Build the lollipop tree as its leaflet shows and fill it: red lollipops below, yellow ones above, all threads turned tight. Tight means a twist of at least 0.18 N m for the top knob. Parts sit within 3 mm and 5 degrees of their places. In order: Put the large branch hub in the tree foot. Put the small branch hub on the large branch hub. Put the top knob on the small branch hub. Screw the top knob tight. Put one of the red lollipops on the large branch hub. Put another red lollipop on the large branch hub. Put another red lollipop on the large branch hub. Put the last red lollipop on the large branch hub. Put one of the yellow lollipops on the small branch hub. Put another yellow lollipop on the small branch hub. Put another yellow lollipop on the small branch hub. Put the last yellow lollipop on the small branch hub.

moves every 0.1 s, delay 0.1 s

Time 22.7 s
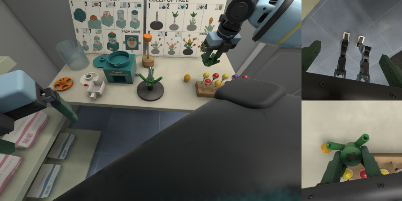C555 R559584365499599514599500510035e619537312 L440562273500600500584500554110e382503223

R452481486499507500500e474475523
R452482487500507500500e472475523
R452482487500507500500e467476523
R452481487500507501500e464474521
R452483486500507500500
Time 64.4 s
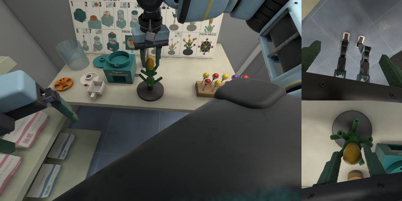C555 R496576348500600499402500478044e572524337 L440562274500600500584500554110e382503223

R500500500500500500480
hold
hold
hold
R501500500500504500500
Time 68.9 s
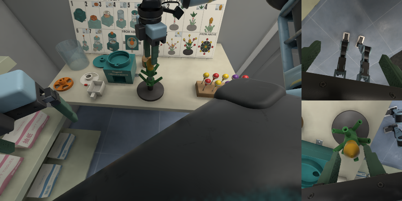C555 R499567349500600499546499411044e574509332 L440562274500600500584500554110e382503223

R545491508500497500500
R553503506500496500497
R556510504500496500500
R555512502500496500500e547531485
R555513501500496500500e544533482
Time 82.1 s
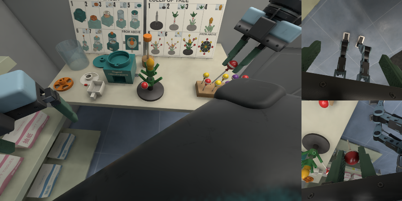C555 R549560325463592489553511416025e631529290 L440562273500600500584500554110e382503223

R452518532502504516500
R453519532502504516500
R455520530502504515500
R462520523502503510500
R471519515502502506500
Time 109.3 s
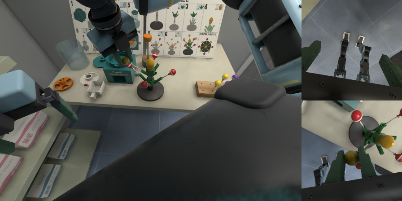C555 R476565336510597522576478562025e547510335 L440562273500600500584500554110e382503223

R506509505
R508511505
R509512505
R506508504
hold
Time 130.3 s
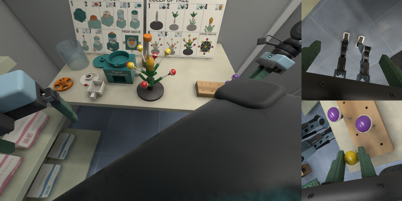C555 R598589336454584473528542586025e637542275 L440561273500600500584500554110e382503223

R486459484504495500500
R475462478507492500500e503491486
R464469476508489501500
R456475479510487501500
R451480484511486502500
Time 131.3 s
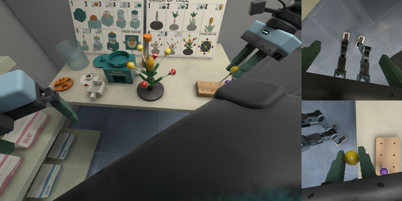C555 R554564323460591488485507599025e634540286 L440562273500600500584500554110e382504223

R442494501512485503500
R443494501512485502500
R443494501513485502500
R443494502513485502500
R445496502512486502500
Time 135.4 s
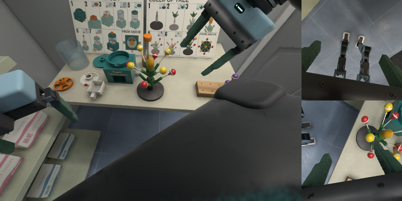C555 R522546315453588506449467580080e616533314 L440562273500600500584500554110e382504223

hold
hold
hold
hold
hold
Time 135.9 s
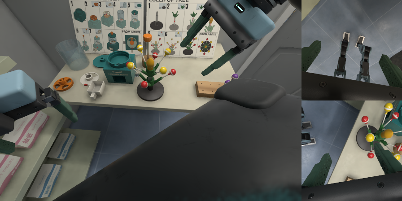C555 R522546315453588506449467580080e616533314 L440562273500600500584500554110e382504223

hold
hold
hold
hold
hold
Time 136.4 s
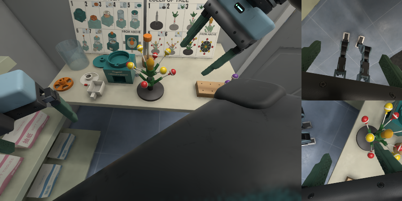C555 R522546315453588506449467580080e616533314 L440562273500600500584500554110e382504223

done
